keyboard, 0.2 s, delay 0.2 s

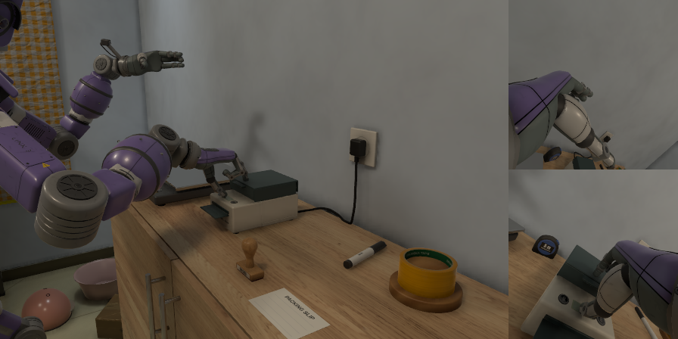R -55 297 972, 40 89 23, 77 -46 45, 33, tips 15 16 125, 14 83 125, 6 44 74, -10 40 66. L -276 -6 1270, 61 8 -79, -78 20 -59, 96, tips 15 12 123, 21 -106 124, 4 -106 125, -13 -107 122. Camera 1200, 0 26 97, 100 1 0

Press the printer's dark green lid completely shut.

R> a1 r5 s1 x16 index 1 -3 0
